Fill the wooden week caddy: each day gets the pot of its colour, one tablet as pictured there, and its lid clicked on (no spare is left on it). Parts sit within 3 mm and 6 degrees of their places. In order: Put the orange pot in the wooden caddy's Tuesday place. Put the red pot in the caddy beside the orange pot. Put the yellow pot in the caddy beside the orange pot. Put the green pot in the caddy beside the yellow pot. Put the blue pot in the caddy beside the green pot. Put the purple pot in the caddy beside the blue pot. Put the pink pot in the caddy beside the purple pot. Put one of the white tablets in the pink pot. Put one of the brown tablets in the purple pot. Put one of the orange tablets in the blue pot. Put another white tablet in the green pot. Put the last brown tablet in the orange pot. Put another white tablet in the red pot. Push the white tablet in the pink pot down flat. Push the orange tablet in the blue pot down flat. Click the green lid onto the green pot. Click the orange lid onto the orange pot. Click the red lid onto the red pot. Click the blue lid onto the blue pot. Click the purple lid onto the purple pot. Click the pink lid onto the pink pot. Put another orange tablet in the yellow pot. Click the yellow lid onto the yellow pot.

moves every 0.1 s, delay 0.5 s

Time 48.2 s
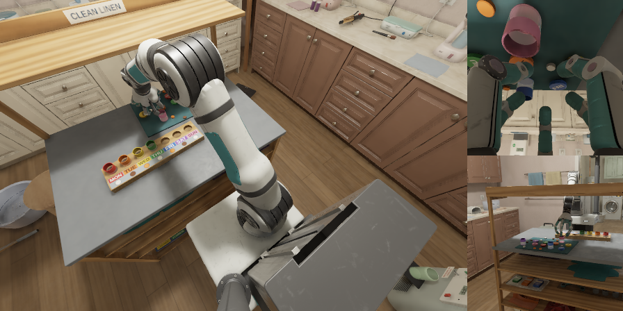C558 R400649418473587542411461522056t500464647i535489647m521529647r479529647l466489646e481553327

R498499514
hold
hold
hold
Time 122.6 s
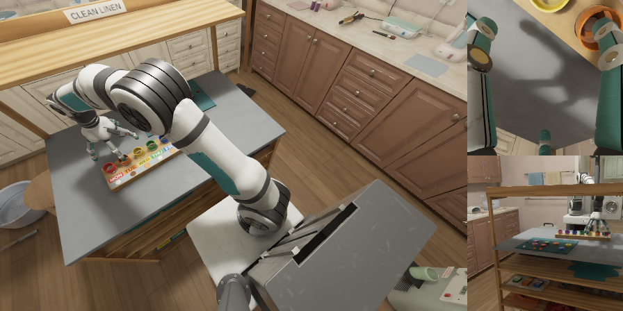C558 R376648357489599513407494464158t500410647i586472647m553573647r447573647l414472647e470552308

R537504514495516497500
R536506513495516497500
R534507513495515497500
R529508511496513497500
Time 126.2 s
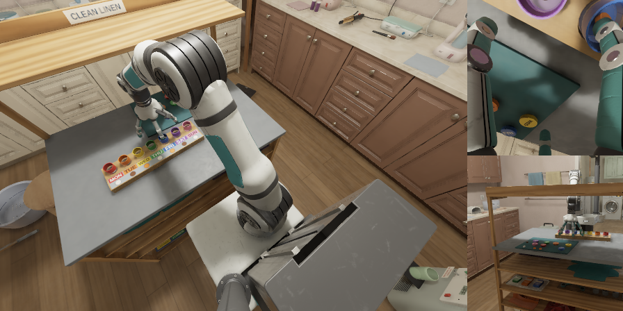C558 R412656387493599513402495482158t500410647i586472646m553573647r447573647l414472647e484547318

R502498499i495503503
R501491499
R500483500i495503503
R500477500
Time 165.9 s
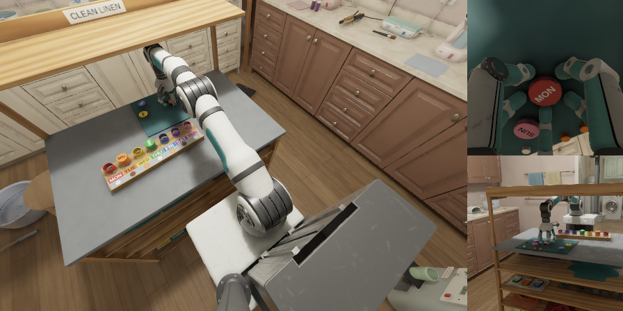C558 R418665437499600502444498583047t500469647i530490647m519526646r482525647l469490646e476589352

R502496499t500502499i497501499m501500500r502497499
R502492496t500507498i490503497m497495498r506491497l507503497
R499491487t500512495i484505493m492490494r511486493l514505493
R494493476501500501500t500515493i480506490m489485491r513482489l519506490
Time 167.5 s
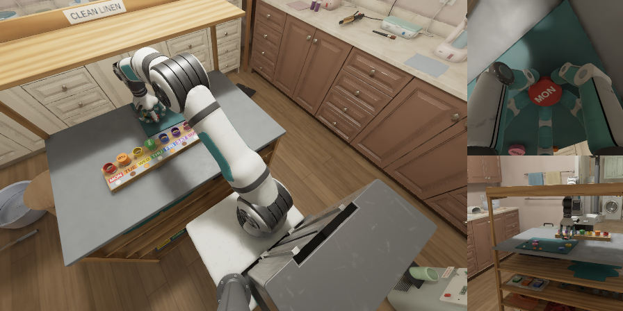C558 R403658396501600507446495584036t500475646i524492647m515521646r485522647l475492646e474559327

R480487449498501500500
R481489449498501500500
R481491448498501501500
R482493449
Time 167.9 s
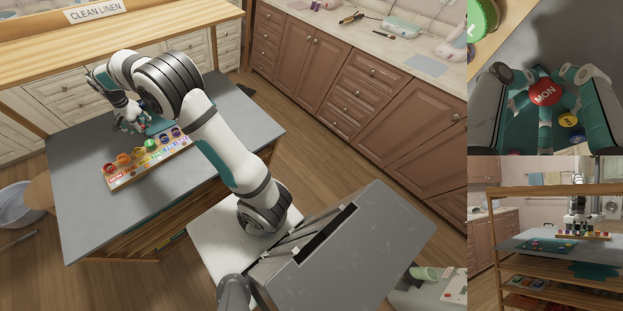C558 R394652375501600506447495585036t500475646i524492647m515521646r485522647l475492646e472554317

R484496451499501501500
R486500455499501501500r511482490l517506492
R490505463499501501500
R493507472499501501500
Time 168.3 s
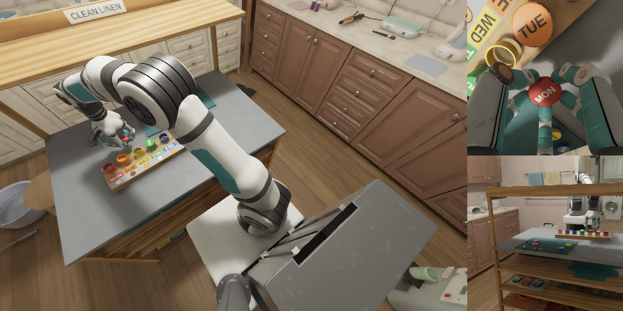C558 R385648353501600504449497586036t500475646i524492647m515521646r485522647l475492646e471551308

R497504485
R500501495499500501500
hold
hold
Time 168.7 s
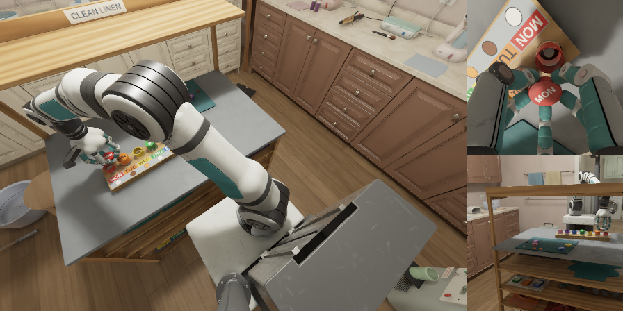C558 R378648334500600503450497586036t500474646i524492647m515521646r485521647l475492646e469550301

R502501501
R502504501
R502507501500500501500
R501507500
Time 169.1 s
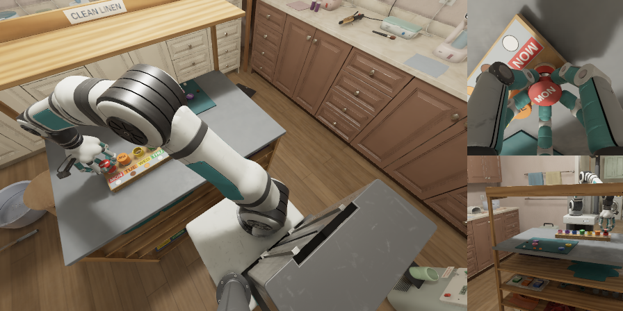C558 R377649330499600502450498587036t500474646i524492647m515521646r484521647l475492646e469550300

R501507500
R501508500
R501509500
R501512500
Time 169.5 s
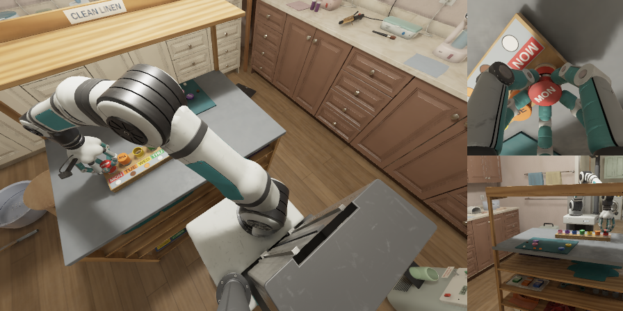C558 R377651330499600502450497587036t500474646i524492647m515521646r484521647l475492646e469550300

Rr513483490
R501511500
hold
hold
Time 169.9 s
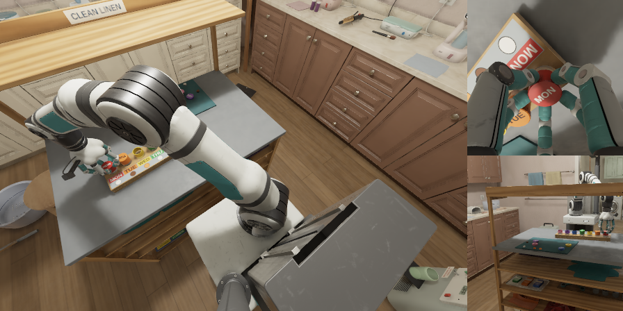C558 R377653331498600502450497587035t500475646i524492646m515521645r484521647l475492646e467551301

R501505500t500507497i490503496m495493497r506491496l509503496
R501500500t500499500i499500500m500499500r500499500l501500500
R501499500i501500500m500501500r499500500l499500500
R502498500
Rt500500499m500500499r500501500
Rt500499500i501500500m501500500l499500500
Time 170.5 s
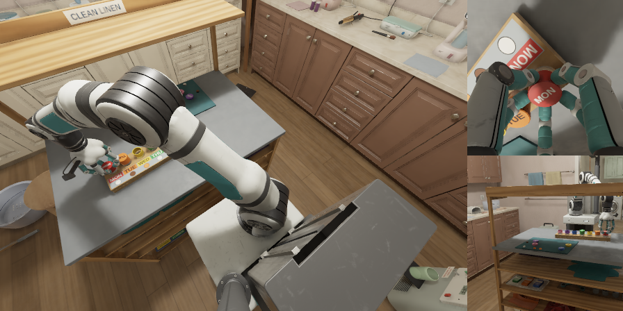C558 R376654331498600502450497587035t500475646i524492646m515521645r485521647l475492646e467551301

R501496500t500495500i505498500m503504500r498504500l496499500
R501492500t500491500i509497499m506508500r495507499l491497500
R501489499t500493500i507497500m505507501r496506499l493498500
R502487500500499500500t500497500m503503501r498503499l497499500
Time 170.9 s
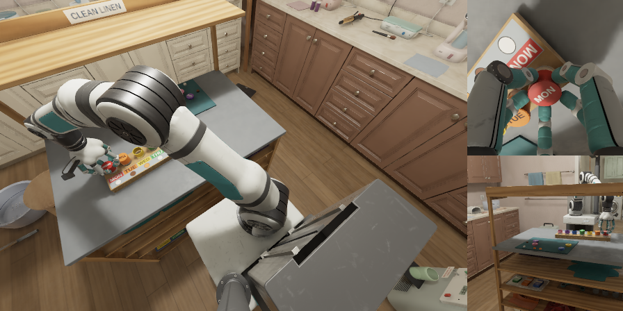C558 R377653330498600502450497587039t500473647i526492647m516523646r483523647l473491646e468551300

R502487506501496501500m500500501
R501487514502493503500
R501490522502490504500
R500493529502487505500
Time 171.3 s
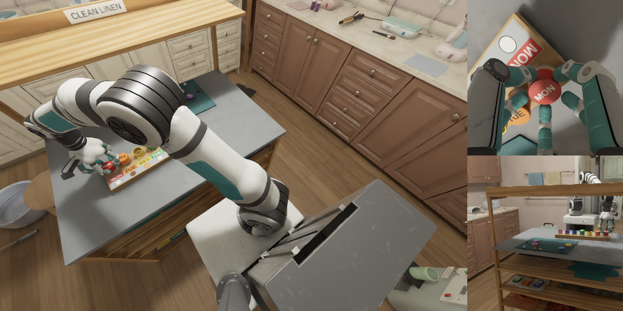C558 R377651330498600502450497587051t500466646i531490646m520527646r480527647l468489646e469550300

R499497535503484506500
R499500541504483507500
R499503545505483507500
R498504548506484507500
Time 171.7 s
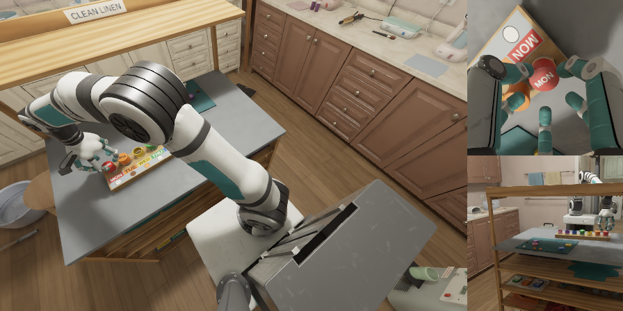C558 R377646334495600504444494583055t500465646i534489647m521529647r479529646l466489646e471548301

R497506551507484506500
R496507553507483506500
R496508554507483506500
R497508555507484506500
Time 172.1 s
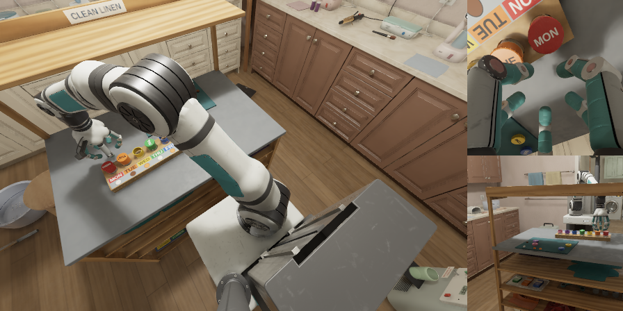C558 R376646350486599506427485567055t500465646i534489647m521529647r479529646l466489646e472549307

R496508555508484506500
R495508554509484506500
R495507553509484506500
R496506553509484506500
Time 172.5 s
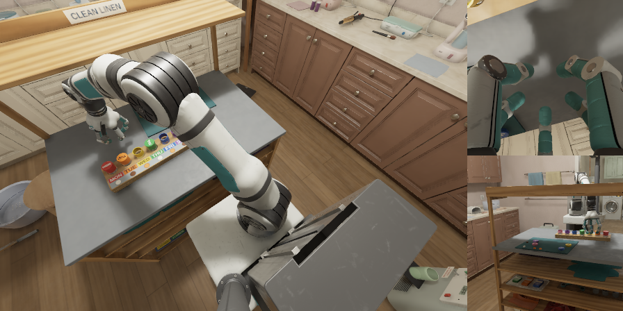C558 R374649372475596510415473546055t500465646i534489647m521529647r479529646l466489646e471555316

R495504551509484505500
R495503549510484505500
R495502545510485505500
R497502542510485504500
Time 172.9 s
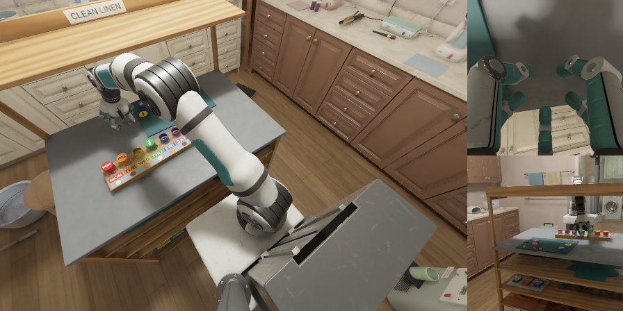C558 R371653396465593513410462521055t500465646i534489647m521529647r479529646l466489646e469564328

R497502537510486504500
R497502532509488504500
R498501526507491503500
R499501519506493502500
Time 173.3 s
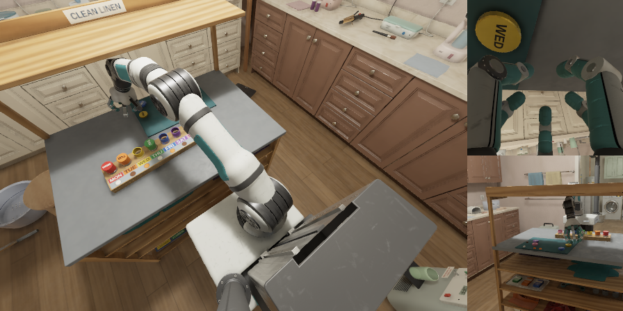C558 R368655417455588516411455494055t500465646i534489647m521529647r479529646l466489646e467578339

R500500510504496502500
hold
hold
hold
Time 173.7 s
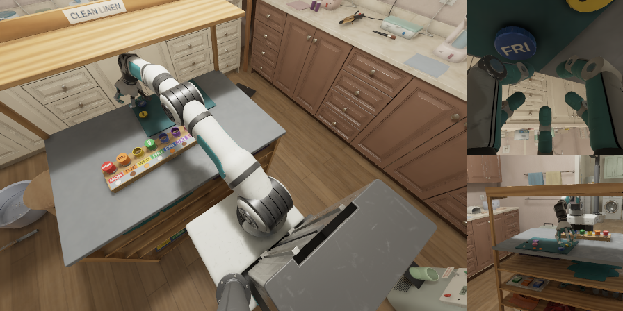C558 R366656433448583517416453471055t500465646i534489647m521529647r479529646l466489646e467594346

hold
hold
R502499499
hold
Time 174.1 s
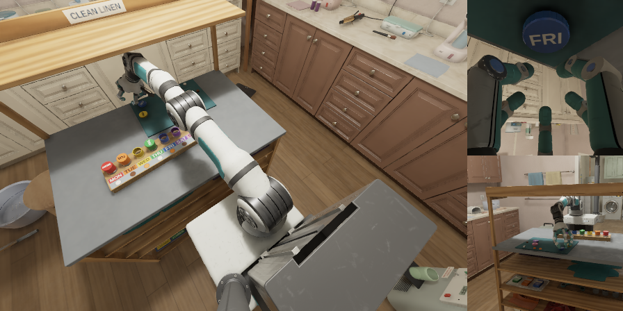C558 R366656437445582518419453465055t500465646i534489647m521529647r479529646l466489646e467598348

hold
R503505498499500499500
R503511498499500498500
R502512498499500498500
R502507499
R507503498499500498500
R512501496499500495500
R515499495498500493500
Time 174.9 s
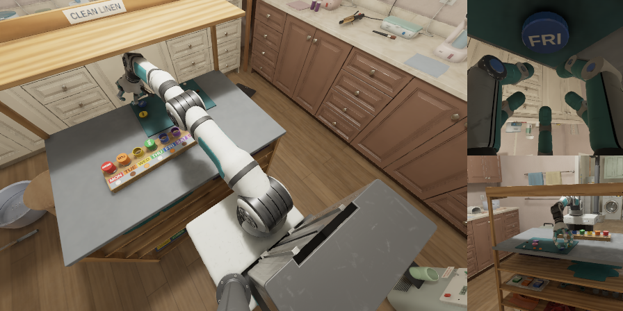C558 R366658436446582518418454465055t500465646i534489647m521529647r479529646l466489646e466600348

R516500494497500492500
R519500494497500491500
R521500493497500490500
R522500492497500490500
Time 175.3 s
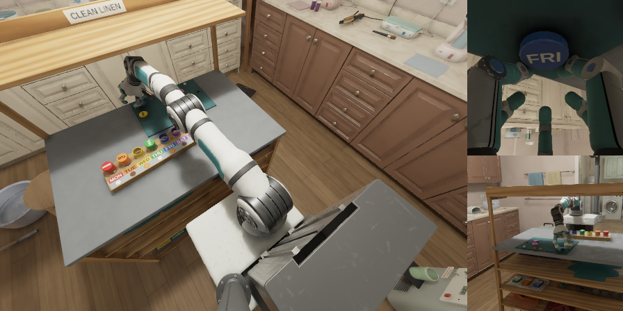C558 R367661436449584516417456466055t500465646i534489647m521529647r479529646l466489646e466600348

R521501492497500490500
R521501492497500490500
R521501492497500490500
R520500493497500491500
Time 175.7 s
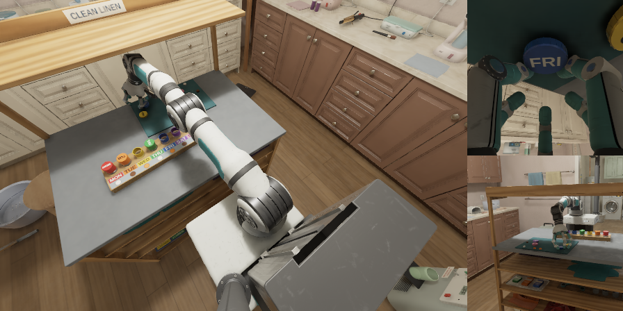C558 R374662434460591513412466467054t500465646i534489647m521529647r479529646l466489646e466600348

R519500493497500492500
R517501494497500493500
R514500495498500494500
R507496497
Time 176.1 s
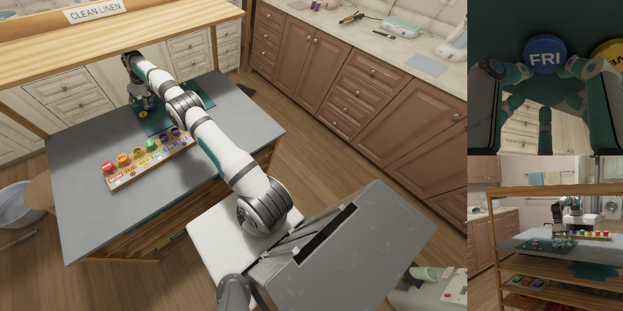C558 R383663431473596509408477469054t500465646i534489647m521529647r479529646l466489646e467598348

R502492499500500500500
R502489499
R504488499500500500500
R510491496499501498500
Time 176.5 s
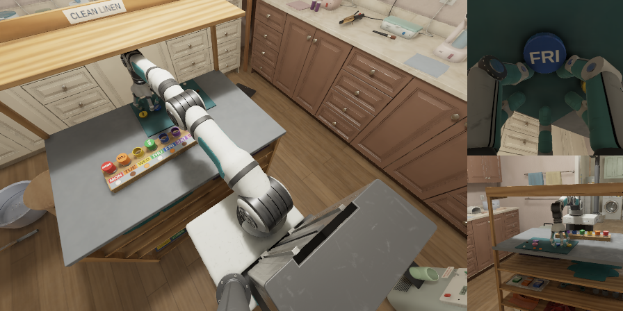C558 R390664428484599505406487469054t500465646i534489647m521529647r479529646l466489646e467598348

R516498494498503496500
R520500493498505494500
R521501493498505493500
R520500493498505494500
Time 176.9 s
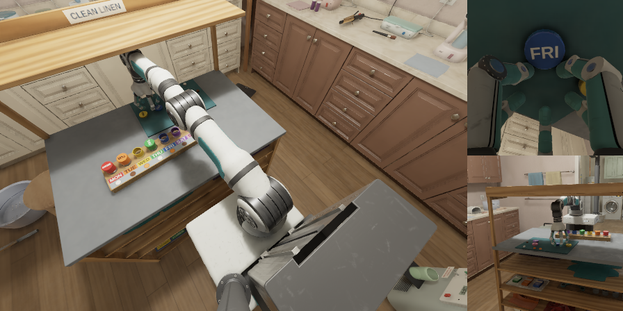C558 R391661428486599505406488470054t500465646i534489647m521529647r479529646l466489646e467596347

R518500494499504495500
R512499496499502497500
hold
hold
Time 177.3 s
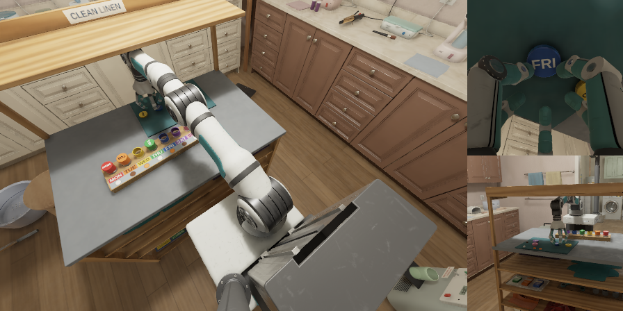C558 R397660426492600503404493475054t500465646i534489647m521529647r479529646l466489646e468589346

hold
R500505499t500501500i498501500m499498500r500499500l501501500
R499510500501500500500t500505500i495502500m497496500r502496500l504502500
R500511500m497496500
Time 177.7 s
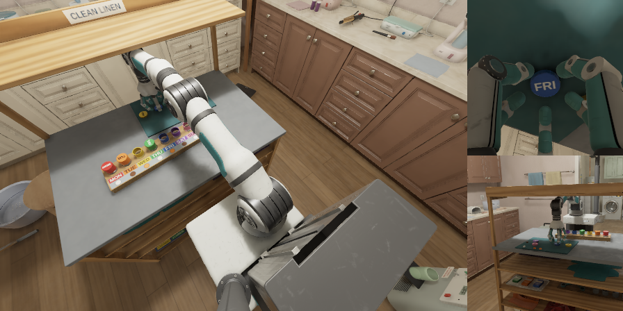C558 R403660424498600501402499479054t500465646i534489647m521529647r479529646l466489646e470586346

R501507500t500505500i495502500m497496500r502497500l504501500
Rt500505500i495502500m497495500r503497500l504501500
Rt500505500i495502500m497495500r503497500l504501500
Rt500505500i495502500m497495500r503497500l504501500
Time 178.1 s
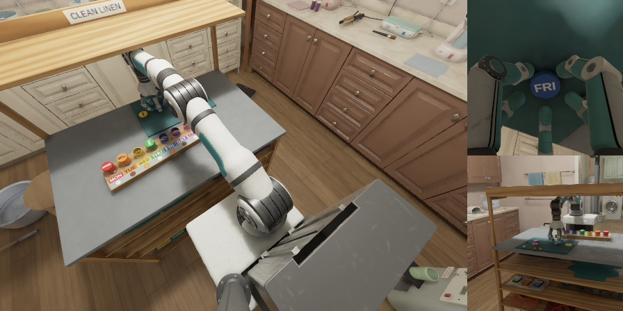C558 R403661424499600501402499479054t500465646i534489647m521528647r479529646l467489646e469586346

Rt500499500i494502500m499499499r502496500l504501500
R501496499t500503499i496501498m496495498r502497499l504501499
R501493498t500508496i489503494m492490494r506492495l510503495
R504491490500498500500t500514494i483505491m489484491r510487492l516506492
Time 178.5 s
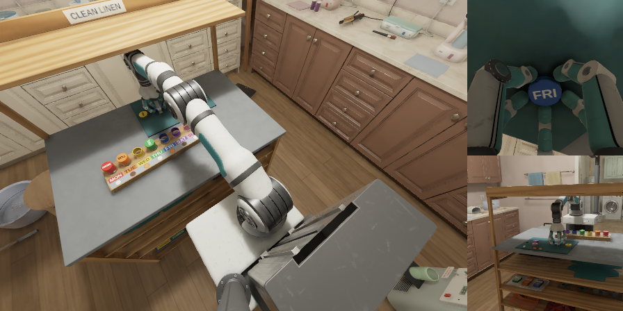C558 R403665424499600502402499479041t500472647i527491647m517523647r482524646l472491646e469588346

R509492480501495500500t500514493i482506490m489484490r511486491l518506490
R513492470501492501500t500513494l517506491
R516493463501490501500r510486492l517505492
R517490457501488500500i483505491
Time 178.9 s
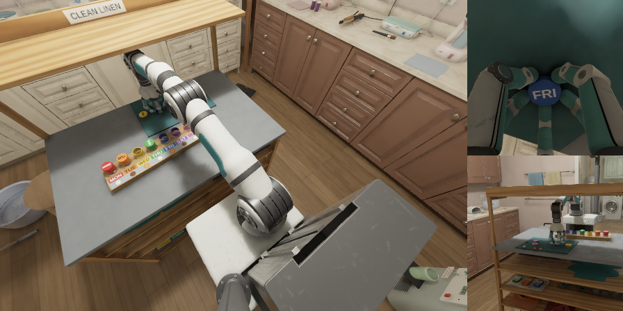C558 R403664424499600502402499479038t500473647i525492647m516522647r483523647l473491647e469587346

R518486454500487500500
R519483452499486500500
R520482452499486499500
R519481452499486499500
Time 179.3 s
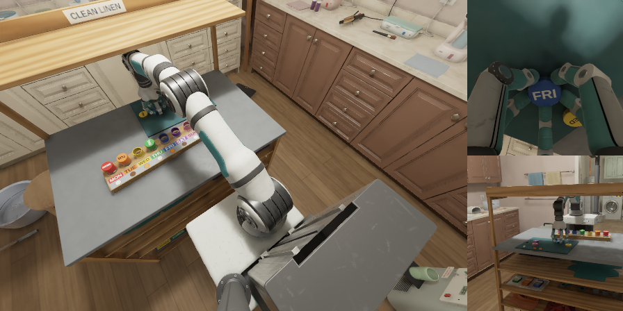C558 R406661415498600503404499471036t500474646i524492646m515521646r484522646l474492646e474569337

R518482454499487499500
R518487457499488499500
R517491461499489499500
R514496468499491500500
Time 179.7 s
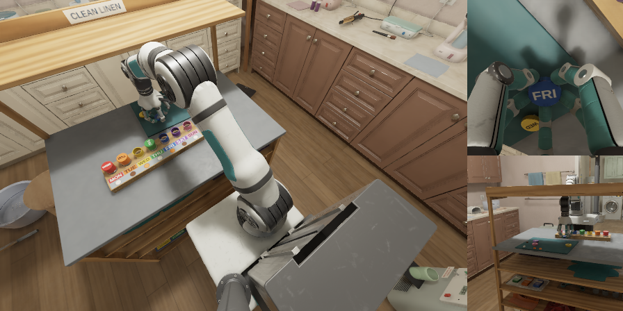C558 R413656395497600503412499453036t500474646i524492646m515521646r484522646l474492646e482551324

R511499475499493500500
R507500486499496499500
hold
hold
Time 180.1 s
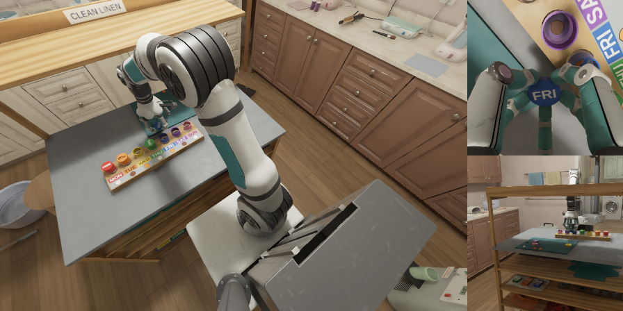C558 R420650376498600502422500437036t500474646i524492646m515521646r484522646l474492646e490541312

hold
hold
hold
R501499500
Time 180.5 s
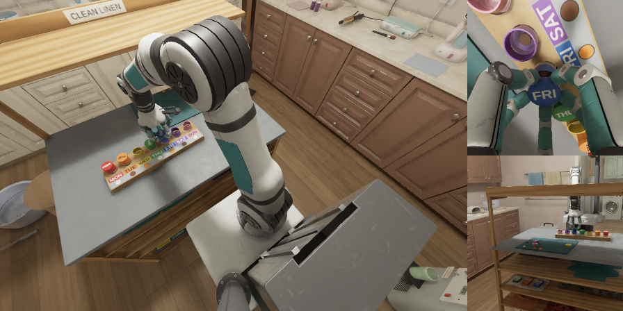C558 R424649367498600501428500430036t500474646i524492646m515521646r484522646l474492646e493538308

Rr509486493l517504492
R501499501
hold
R501499500
hold
R502501499500500501500
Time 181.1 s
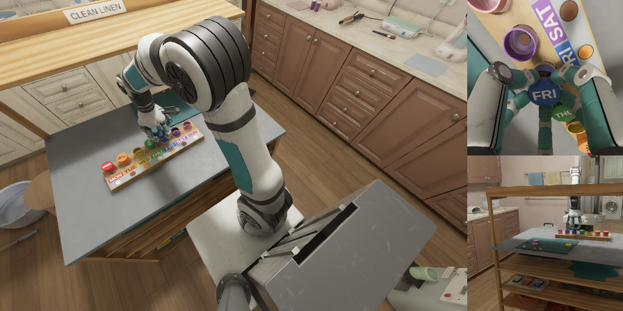C558 R424649368498600501428500431036t500474646i524492646m515521646r484522646l474492646e493539308

R503504500
R503506500
R502507500
R502508500
R502508500
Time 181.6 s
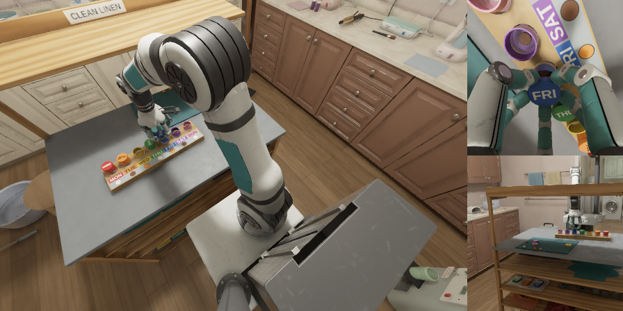C558 R424650368498600501428499431036t500474646i524492646m515521646r484522646l474492646e493539308

R501508500
R501512500
R501513500
hold
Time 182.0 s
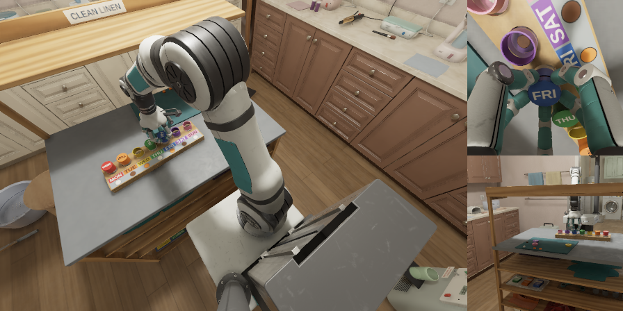C558 R424653368498600501428499431036t500474646i524492646m515521646r484522646l474492646e492539309

hold
R502506500t500506497i491503496m494492496r505493496l509503496
R502501500t500500501i499500500m500499500r500499500l501500500
R502499500t500499500i501500500m501500500r500501500l500499500
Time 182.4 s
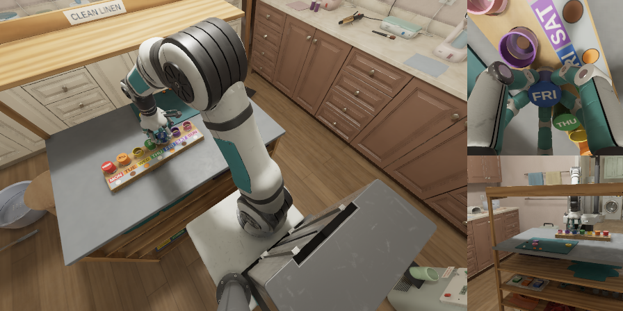C558 R423654368497600502428499431036t500475646i524493646m515521646r484522646l475492646e491540310

R502499500m501500500l500499500
R502499499t500499500m500500499r500501500l500500499
Rt500499500i501500500m500501500r499500500l499500500
R501496500t500495500i505498500m503504500r497503500l495499500
R501493500t500492500i509497500m505507500r495507500l492497500
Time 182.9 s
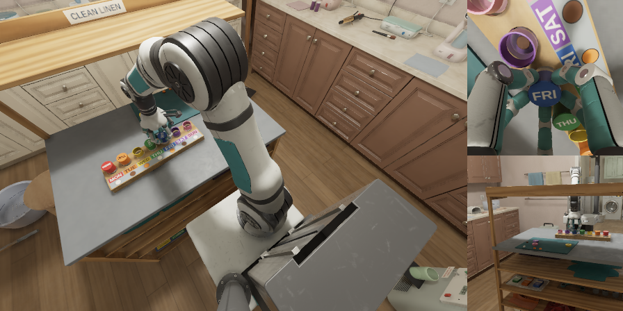C558 R424653368498600501428499431039t500473647i525492646m516522646r483523646l473491646e492539309

R501490500i507497500m504505500r496505500l494498500
R502488501t500497500r498503500l497499500
R506487510500501501500
R510488522501502501500
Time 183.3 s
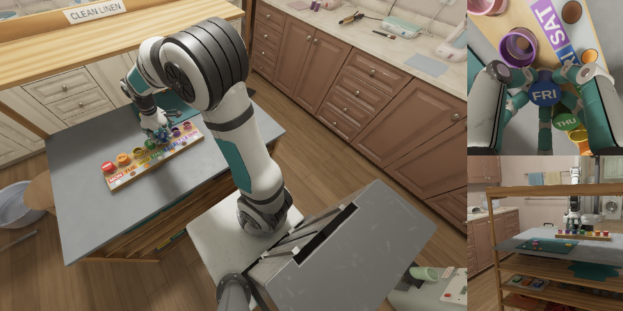C558 R424653368498600501428499431042t500471647i527492646m517524646r482524646l472491646e492539309

R513493534502502501500
R515500542502503501500
R517507549502504502500
R518511552503504502500
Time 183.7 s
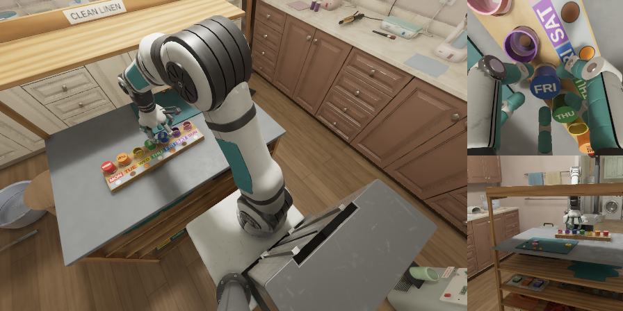C558 R425648369497600501428499431055t500465647i534489646m521529646r479529646l466489646e494538309

R517513552503504502500
R516513552503504501500
R516514552503505501500
R515514552502505501500
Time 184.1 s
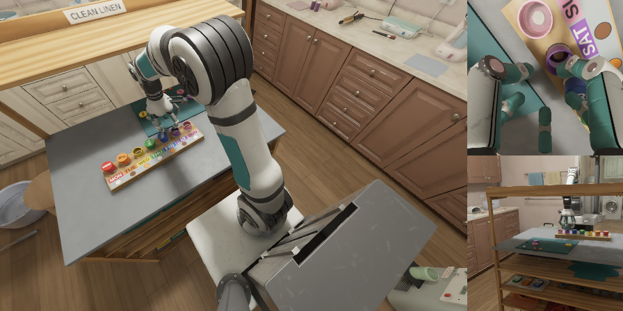C558 R430648387495600504425499434055t500465647i534489646m521529646r479529646l466489646e494541316

R513513553501505500500
R511512554500504500500
R508510553499503499500
R506506550498503498500
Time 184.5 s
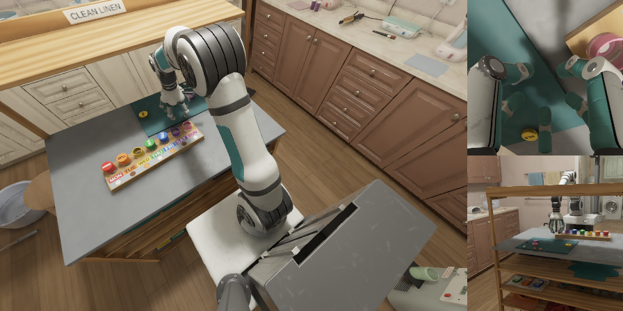C558 R436653406494600507421500438055t500465647i534489646m521529646r479529646l466489646e493546325

R502503541497503498500
R498500532497502498500
R498498520498501498500
R499498509
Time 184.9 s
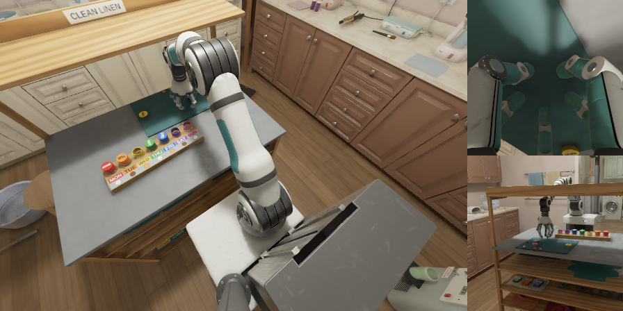C558 R441660432495600507417499444055t500465647i534489646m521529646r479529646l466489646e490562343

hold
hold
R501499499
R501502499t500503500i498501500m498498500r501498500l502501500
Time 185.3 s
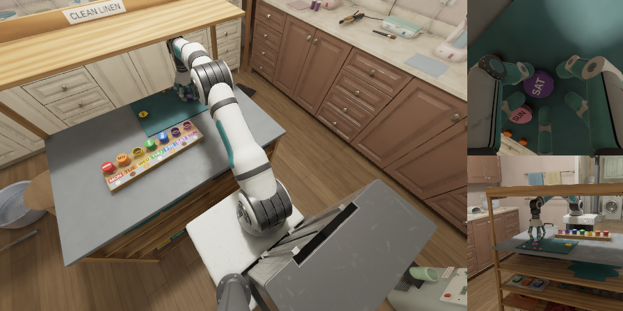C559 R442661446499600502416500446055t500465647i534489646m521529646r479529646l466489646e487581354

R501507499t500505500i496501500m497496500r502497500l503501500
R501510499t500505500
R501509499t500505500i496501500m498496500r502497500l503501500
R500506499500501500500t500505500i496501500m497496500r502497500l503501500
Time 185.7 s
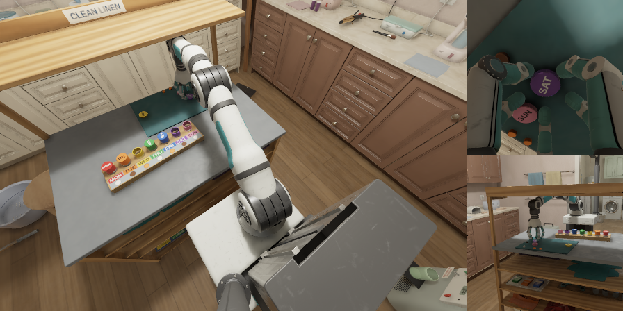C558 R441661446499600502416500446055t500465647i534489646m521529646r479529646l466489646e487582355

Rt500505500i496501500r502497500l503501500
Rt500505500i496502500m497496500r503497500l503501500
Rt500499500i496502500m501500500l503501500
R501497499t500499500i496502501m501500500r501499501l503501501
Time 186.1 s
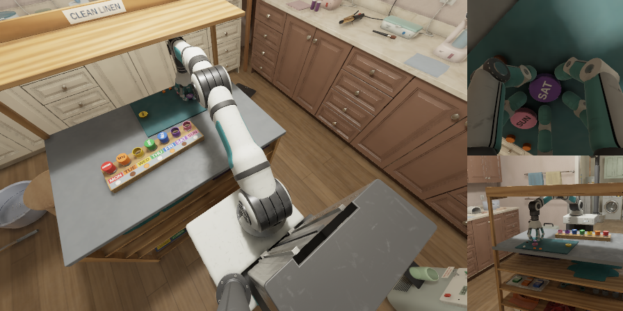C558 R441664446499600502416500446046t500470647i530490646m518525646r481526646l469490646e487583355

R501494499i496501500r500501500l504501500
R501492492500499500500i501500500
R501492479501498500500t500504498i495502497m497496498r503496498l504501498
R500491465502497501500t500509496i488504494m492490495r507490495l510503495
